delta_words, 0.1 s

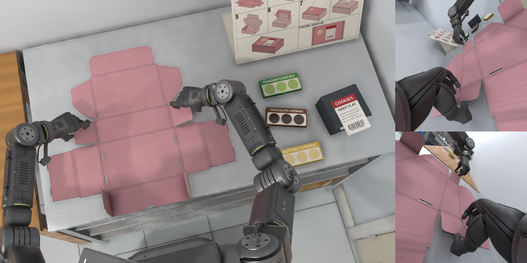R -40 1368 489, -20 98 3, -97 -20 12, 22, tips 12 15 90, 14 61 92, 5 37 62, -8 34 56, -18 33 50. L -359 1368 414, 17 98 11, -82 20 -54, 21, tips 12 -16 89, 14 -61 91, 5 -37 62, -8 -34 56, -18 -33 50. Base. Camera 1402, 0 96 29, 100 0 0

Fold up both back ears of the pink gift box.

R left 14 up 13 near 3 tipaway 0 close 17t505509498i500500500m500500501r500500500l500500500 L right 14 up 12 away 3 tipaway 0 close 17t504494498i500501500m500500501r500500500l500500500 B500500500
